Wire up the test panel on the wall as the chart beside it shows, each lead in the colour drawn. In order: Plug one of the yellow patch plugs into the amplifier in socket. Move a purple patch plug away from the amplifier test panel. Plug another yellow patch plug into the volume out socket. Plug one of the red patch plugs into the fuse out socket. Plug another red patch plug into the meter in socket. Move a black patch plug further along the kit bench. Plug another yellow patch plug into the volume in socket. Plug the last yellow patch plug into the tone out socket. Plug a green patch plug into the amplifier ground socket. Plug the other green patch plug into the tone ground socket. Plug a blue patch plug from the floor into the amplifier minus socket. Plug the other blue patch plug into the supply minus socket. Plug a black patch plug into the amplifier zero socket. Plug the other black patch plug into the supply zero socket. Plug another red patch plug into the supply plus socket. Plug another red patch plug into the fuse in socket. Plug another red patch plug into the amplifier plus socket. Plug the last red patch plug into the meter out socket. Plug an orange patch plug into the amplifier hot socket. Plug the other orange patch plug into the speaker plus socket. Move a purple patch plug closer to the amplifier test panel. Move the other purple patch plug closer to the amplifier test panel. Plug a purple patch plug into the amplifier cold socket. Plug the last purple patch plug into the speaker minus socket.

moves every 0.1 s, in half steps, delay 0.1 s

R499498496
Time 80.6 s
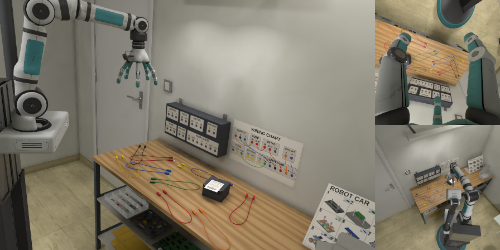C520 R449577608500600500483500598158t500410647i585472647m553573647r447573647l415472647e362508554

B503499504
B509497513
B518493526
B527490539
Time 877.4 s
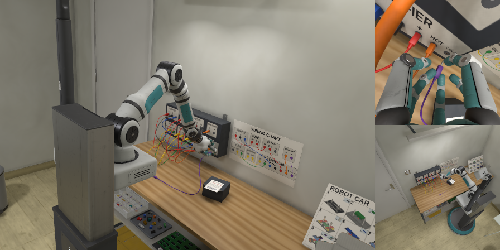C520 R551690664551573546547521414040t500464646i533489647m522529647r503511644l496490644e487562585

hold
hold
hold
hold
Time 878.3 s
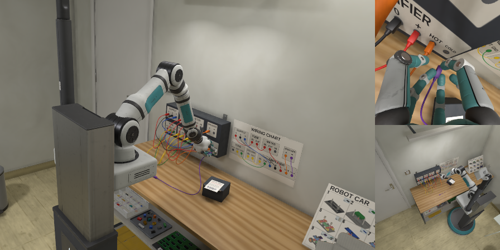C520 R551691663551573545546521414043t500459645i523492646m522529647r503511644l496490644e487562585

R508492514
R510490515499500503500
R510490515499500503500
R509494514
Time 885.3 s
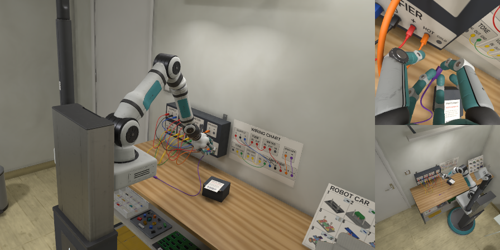C520 R547680650554574541536524410052t500447646i523492646m522529647r501512645l494490645e483549576

R488432411509524501500
R489430410508526499500
R491432407509528496500
R492438405509530496500
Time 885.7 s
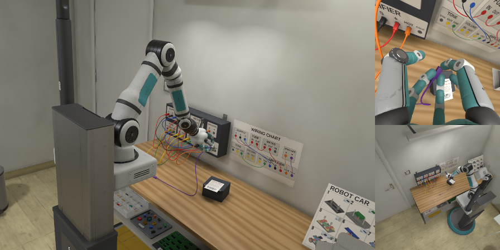C520 R545665630561570536519531407052t500447646i523492646m522529647r501512645l494490645e476535562

R493448402508530499500
R495466397507532502500
R499484391505536502500
R504506392504540505500
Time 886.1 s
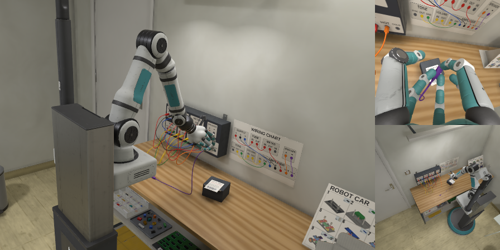C520 R544657608568569524496537407052t500447646i523492646m522529647r501512645l495490645e469527550

R505526395502542506500
R509542400497542503500
R513554403490540502500
R514564407487536501500
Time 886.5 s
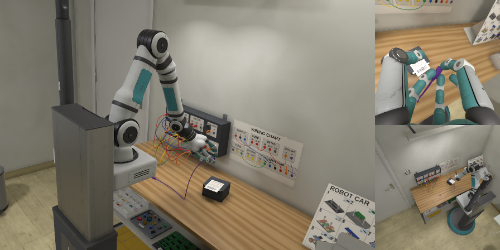C520 R546666585570571502467535412052t500447646i523492646m522529647r501512645l495490645e474529551

R518568412485530499500
R523572419485528501500
R526578426489528504500
R528584434493530503500
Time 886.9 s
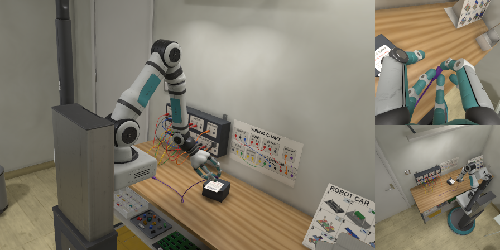C520 R551682567567571479447526419052t500447646i523492646m522529647r501512645l495490645e488540560

R533588440493530498500
R535592451492530497500
R531594458494530496500
R523594466493526494500
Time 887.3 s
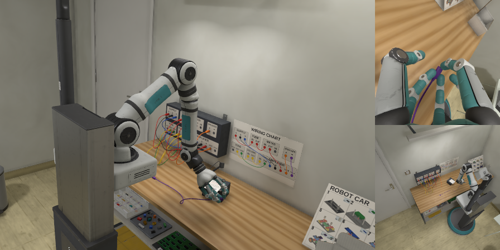C520 R559703555561568460430523432052t500447646i523492646m522529647r501512645l495490645e505560568

R516588475493520494500
R509574484496514495500
R503558490499508496500
R500542496
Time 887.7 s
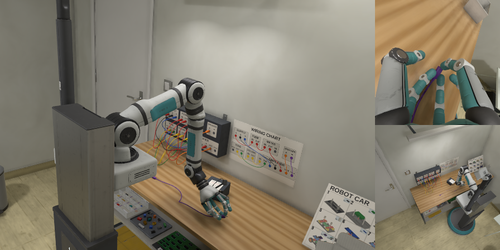C520 R561720551558564450423524440052t500447646i523492646m522529647r501512645l495490645e513579573

R499530498
R499522498500500500500
R500516500
R499512498
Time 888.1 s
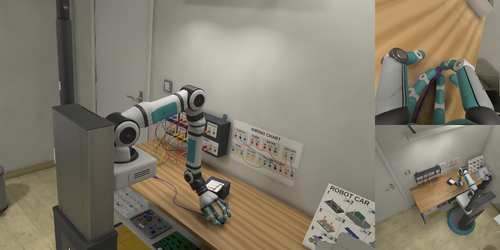C520 R561726551558564450423524441052t500447646i523492646m522529647r501512645l495490645e514585574

R500506500
R499502498
hold
R499500498
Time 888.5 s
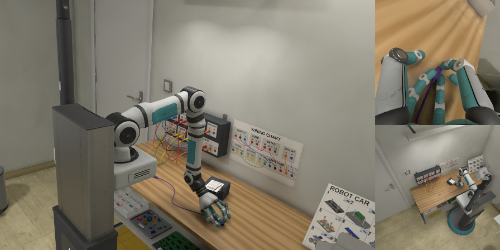C520 R561727551558564450423524441052t500447646i523492646m522529647r501511645l495490645e514586574

hold
hold
R499492498
R499488498
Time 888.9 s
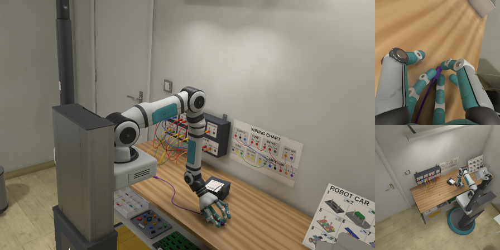C520 R561727551558564450423524440052t500447646i523492646m522529647r501511645l495490645e514585574

R499490498
hold
hold
hold
Rt500523500i504499500m495494500r494509500l490497500
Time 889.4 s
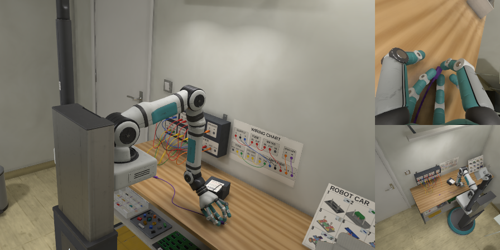C520 R561726551558564450423524440052t500447646i523492646m522529647r501511645l495490645e514584574

Rt500525500l490497501
Rr494509500l490496500
Rr493508500l489497500
Rr490507500l488501499
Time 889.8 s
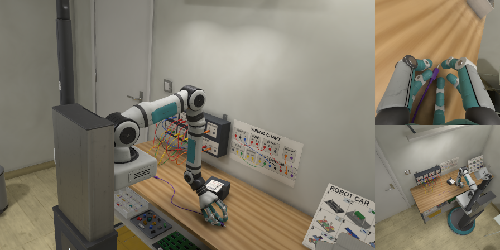C520 R561726551558564450423524440037t500471646i527491646m517524647r495520645l485486644e514584574

Rr487507501l486502501
Rr482506502l481503503
Rr478506502l477504504
Rr474507503l474505505
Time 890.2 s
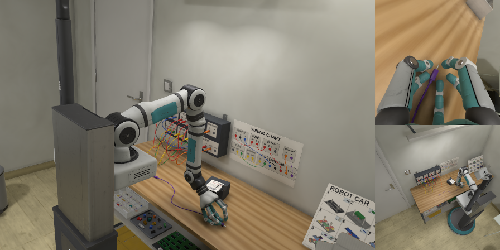C520 R562724551558564450423524441040t500472646i527491646m517523646r488523643l476488644e514583573

Rr471510505l472505505
Rr474509504l474505504
Rr478508504l476504504
hold
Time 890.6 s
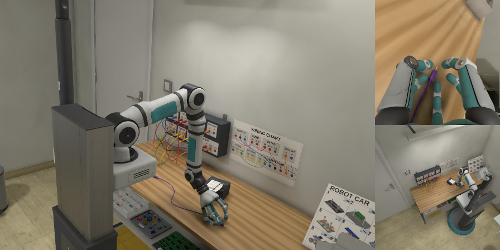C520 R562723551558564451423524441043t500471646i527491646m517523646r481525645l470490646e514582573

R497510499500502500500
R500506496500504500500
R502504493497504499500
R502504493497504499500r508501500l506496499
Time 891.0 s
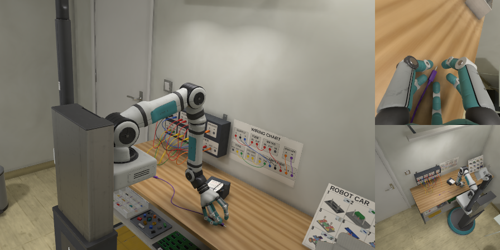C520 R562722550557564449422524442046t500471646i527491646m517523646r476526646l466492647e514581572

R502510495r516501499l513492498
R502516495r521501498l519489496
R500510496r519500497l517492496
Rr501499500l503501500
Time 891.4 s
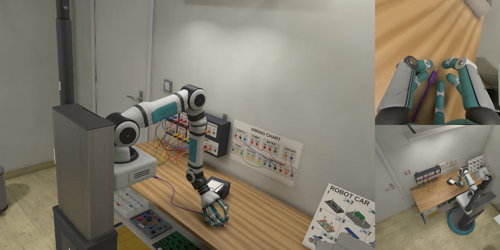C520 R563725550557564448421523443041t500471646i527491646m517523646r496528645l482481644e515584572

Rr490498501l492507502
Rr485498502l488509503
R500496500l491506502
R498490501503500501500r486499502l489506502
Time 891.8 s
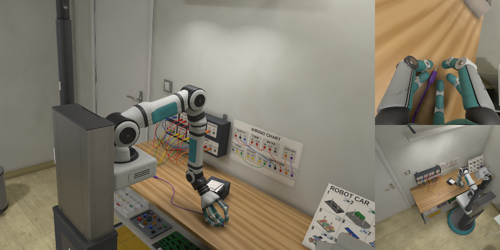C520 R563724550557564448422524443041t500471646i527491646m517523646r487525645l476489645e515583572

R494482502503498501500r482500502l485507502
R494478500501498502500r482500502l489504502
R496480500r498501501l500499501
R497488499r508501500l506496500
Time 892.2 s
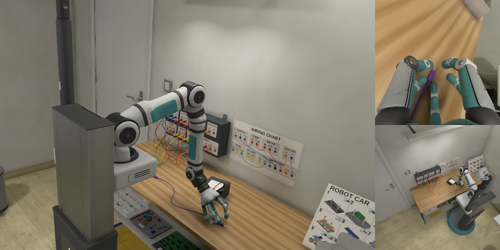C520 R562720550557565450422523442048t500471646i527491646m517523646r470524648l464494648e513579572

Rr512501499
Rl504498499
hold
hold
hold
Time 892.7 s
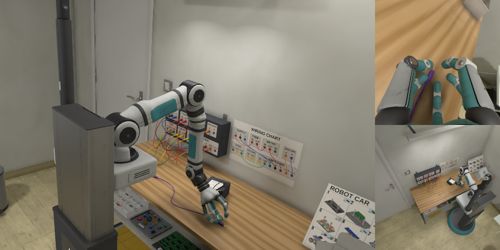C520 R562720550557565449422523442043t500471646i527491646m517523646r481525647l470490647e513578572

R499500498
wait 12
R501504497
R501512497
R503516497
R503518497
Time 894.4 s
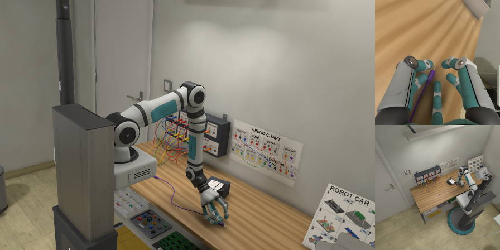C520 R562722550556565449422523442043t500471646i527491646m517523646r481525647l470490647e514581572

R502516495
R500510496
R500510496r497500501l497502501
R502508495500500500500r494501502l493503502
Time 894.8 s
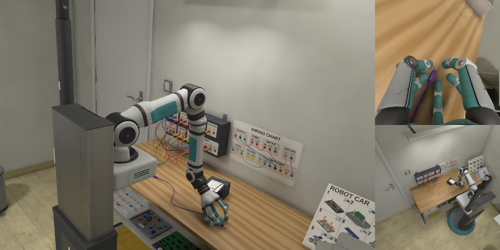C520 R562724550556566450422523442041t500471646i527491646m517523646r486524646l475489646e515582572

Rr490502503l490505503
Rr487503503l486506503
Rt500492500i508497500m505506500r498490502l502508502
R500508496r502488500l508509500
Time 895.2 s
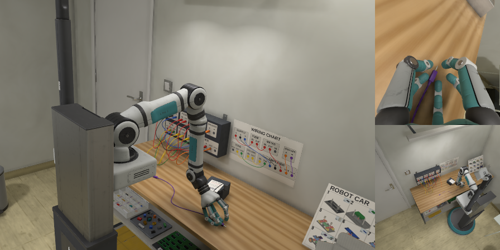C520 R562724550556566450422523442043t500470646i528491646m518524647r485523647l474491647e515582572

Rr502489500l508509500
Rr499498502l501504502
Rr495498502l497506502
Rr495497502l498505502
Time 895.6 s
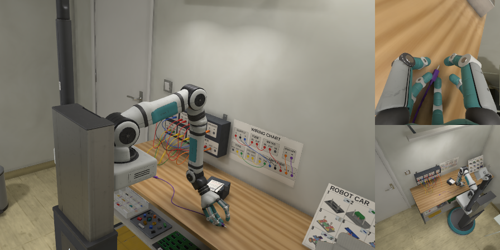C520 R563725550556566450422523442046t500463646i535489647m522529647r488517648l481494648e515583572

Rr496496502l499505502
Rr497495501l500506501
Rr498493500l501506500
Rr498492499
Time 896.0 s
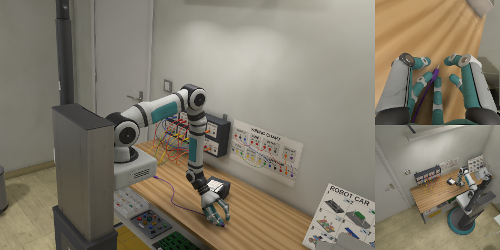C520 R562725550556566450422523442046t500463646i535488647m522529647r489516650l482494650e515583572

Rr499491499
Rr499491499l500507500
Rr499491499
Rr502495496l506503497
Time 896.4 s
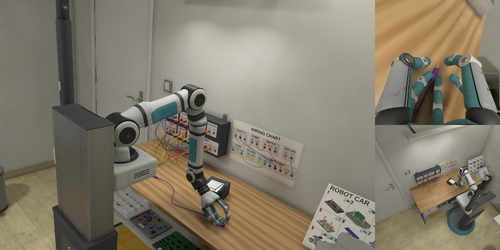C520 R562725550556566450422523442045t500463646i535488647m522529647r490515651l482493650e515583572

Rr509486491l521508488
Rr508486492
Rr503488494l515509491
Rr498489496l506510495
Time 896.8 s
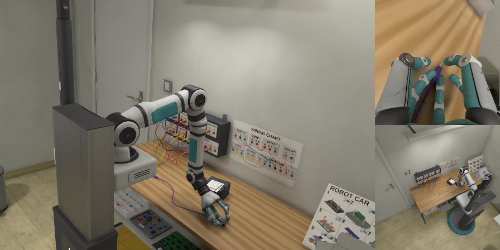C520 R563725550556565450422523442042t500463646i535488647m522529647r499513647l495491645e515583572

Rl503510496
Rr498489496l502510497
hold
hold
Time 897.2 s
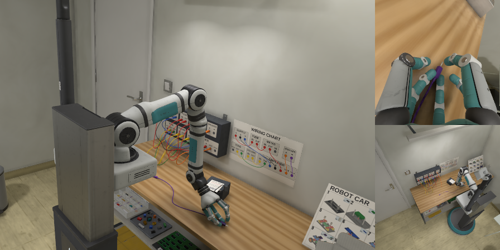C520 R563725550556565450422523442042t500464646i535488647m522529647r499514647l494491645e515583572

hold
R496474501
R493446505
R490422508
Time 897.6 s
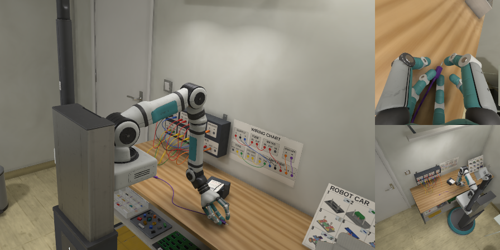C520 R562719550556565450422523442042t500464646i535488647m522529647r499514647l494491645e513578572

R488412509
R491424505
R494448502500500500500
R498474501
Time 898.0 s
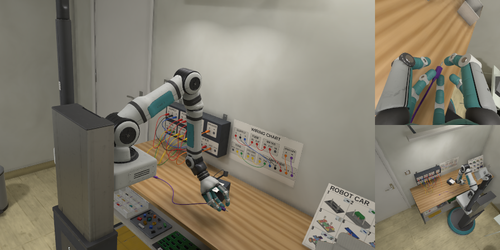C520 R560704552557566450422523442042t500464646i535488647m522529647r499514647l494491645e507563569

R500490500
R499498498
hold
R498496501
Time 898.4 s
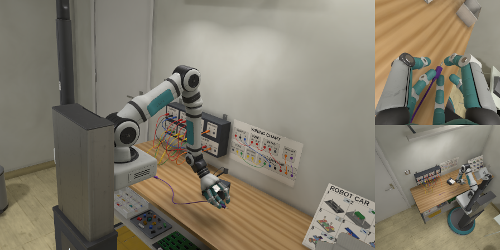C520 R560703552556566450422523442042t500464646i535488647m522529647r499514647l494491645e506562569

R500478511502490499500
R499458526506480500500
R495436543511468500500
R492420559513458499500
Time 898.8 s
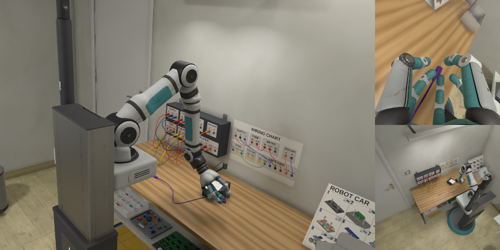C520 R560694559563567462431526432042t500464646i535488647m522529647r499514647l494491645e500553566

R484416572512452498500
R478422583510446498500
R473432593509444501500
R469442599509444501500
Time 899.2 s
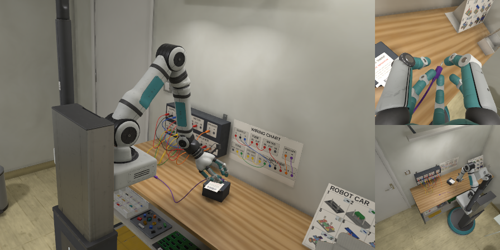C520 R555677578572569495463532413042t500464646i535488647m522529647r499514647l494491645e486538558

R467450604506444500500
R466456607504444500500
R464464610502444499500
R470470612499444498500
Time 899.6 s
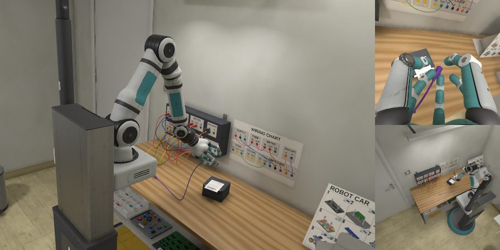C520 R547667603568568527502535406042t500464646i535488647m522529647r499514647l493491645e477532555

R479478615497448497500
R493486616496450495500
R512504611493454494500
R530520602492460495500
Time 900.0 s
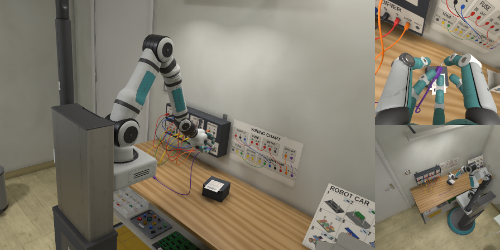C520 R544665629556568547538529412042t500464646i535488647m522529647r499514647l493491645e478534559

R536536589492470495500
R535548575493480494500
R524554559497488497500
R512556549497494499500
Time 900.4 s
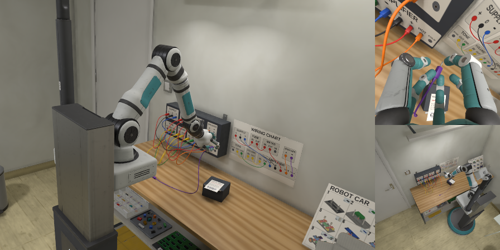C520 R551675647550569552554523419042t500464646i535488647m522529647r499514647l493491645e486546570

R505552547
R502548546
R500540545
R497530542
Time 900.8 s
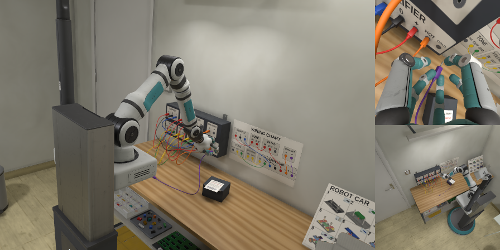C520 R551686658550569552554522419042t500464646i535488647m522529647r499514647l493491645e488557580

R496518534
R498508522
hold
R500500500
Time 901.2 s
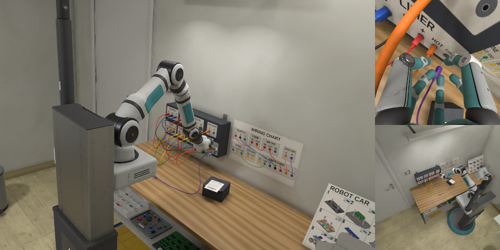C520 R551689664550569552554522419042t500464646i535488647m522529647r499514647l493491645e488561583

hold
hold
hold
hold
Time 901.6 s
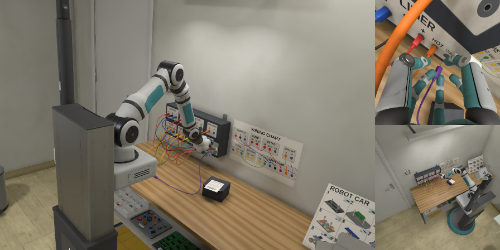C520 R551689664550569552554522419042t500464646i535488647m522529647r499514647l493491645e488561583

R500496496
R500494496
hold
hold
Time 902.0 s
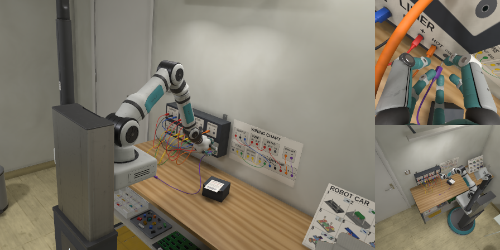C520 R551689664550569552554522419042t500464646i535488647m522529647r499514647l493491645e488560583

hold
Rt500481500i489504500l508509494
Rl511509492
Rl512509491
Rl512509491
